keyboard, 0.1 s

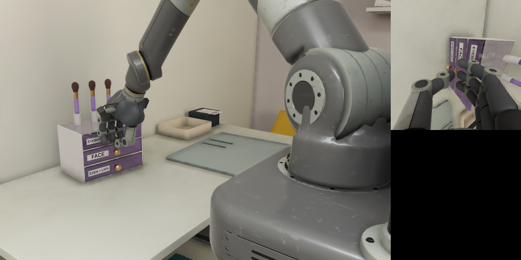R -238 320 1049, -39 84 38, -61 -54 58, 4, tips 0 -14 176, 30 12 178, 0 13 178, -30 11 178. Base. Camera 460, 0 26 96, 100 -1 0

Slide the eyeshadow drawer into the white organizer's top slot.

> ring 0 1 1
